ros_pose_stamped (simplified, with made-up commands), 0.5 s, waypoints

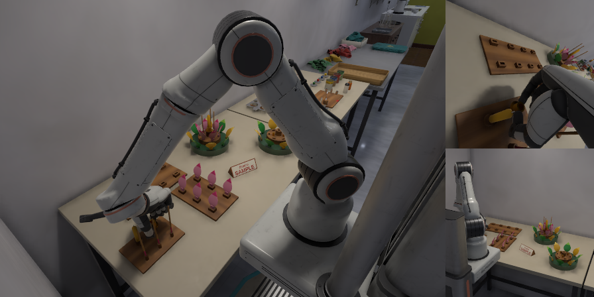R 469 255 31, -10 -10 -99, 71 -71 0, 8, tips 24 45 154, 25 85 156, 9 63 94, -14 59 84, -31 58 75. Base. Camera -41 508 698, 53 -62 -57, -76 -65 -1
pose: {position: {x: 0.4692, y: 0.2546, z: 0.0305}, orientation: {x: 0.922, y: 0.381, z: -0.063, w: 0.027}}
gripper: {position: 0.0080}
thumb: {thumb_x: 0.0244, thumb_y: 0.0445, thumb_z: 0.1539}
index: {index_x: 0.0253, index_y: 0.0851, index_z: 0.1557}
middle: {middle_x: 0.0090, middle_y: 0.0625, middle_z: 0.0937}
ring: {ring_x: -0.0140, ring_y: 0.0588, ring_z: 0.0835}
little: {little_x: -0.0306, little_y: 0.0581, little_z: 0.0754}
base: {forward: 0.0000, left: 0.0000, turn_left: 0.000}

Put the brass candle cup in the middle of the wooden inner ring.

pose: {position: {x: 0.4688, y: 0.2550, z: 0.0459}, orientation: {x: 0.922, y: 0.381, z: -0.063, w: 0.027}}
gripper: {position: 0.0054}
thumb: {thumb_x: 0.0247, thumb_y: 0.0459, thumb_z: 0.1534}
index: {index_x: 0.0256, index_y: 0.0839, index_z: 0.1552}
middle: {middle_x: 0.0090, middle_y: 0.0629, middle_z: 0.0940}
ring: {ring_x: -0.0141, ring_y: 0.0593, ring_z: 0.0837}
little: {little_x: -0.0297, little_y: 0.0574, little_z: 0.0765}
base: {forward: 0.0005, left: 0.0003, turn_left: 0.000}
